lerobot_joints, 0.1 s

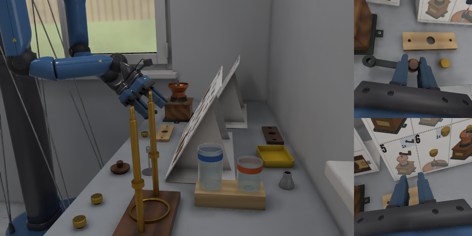R joints -24 -7 100 -27 -51 -142, 531 -101 140, 75 -6 -66, -8 -100 0, 22. L joints -42 -12 93 -33 -45 -132, 435 9 70, 70 -12 -70, -17 -99 0, 23. Torso joints 771. Base. Camera 765 -1145 397, -16 94 -28, 99 16 -3
{"right_j1.pos": -24.1, "right_j2.pos": -7.1, "right_j3.pos": 99.6, "right_j4.pos": -27.3, "right_j5.pos": -50.9, "right_j6.pos": -142.1, "right_grip.pos": 23, "left_j1.pos": -42.1, "left_j2.pos": -12.2, "left_j3.pos": 93.3, "left_j4.pos": -32.6, "left_j5.pos": -45.2, "left_j6.pos": -131.9, "left_grip.pos": 24, "t1.pos": 771.1, "forward.pos": 0.0, "left.pos": 0.0, "turn_left.pos": 0.0}

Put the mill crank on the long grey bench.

{"right_j1.pos": -27.9, "right_j2.pos": -5.6, "right_j3.pos": 101.8, "right_j4.pos": -26.3, "right_j5.pos": -54.1, "right_j6.pos": -143.9, "right_grip.pos": 23, "left_j1.pos": -41.5, "left_j2.pos": -10.7, "left_j3.pos": 86.1, "left_j4.pos": -34.0, "left_j5.pos": -39.5, "left_j6.pos": -130.2, "left_grip.pos": 0, "t1.pos": 771.2, "forward.pos": 0.0, "left.pos": -0.1, "turn_left.pos": 0.0}
